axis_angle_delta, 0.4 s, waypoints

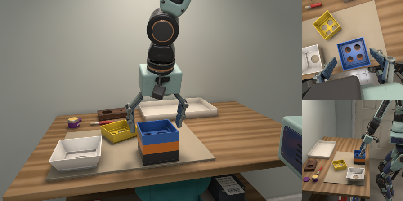R 329 379 105, 34 7 -94, 21 -98 0, 122. Camera -262 383 345, 96 1 -27, 0 -100 -3

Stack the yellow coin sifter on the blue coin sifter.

position: 5.5 4.6 1.5; rotation: -0.18 0.28 0.94 8.4
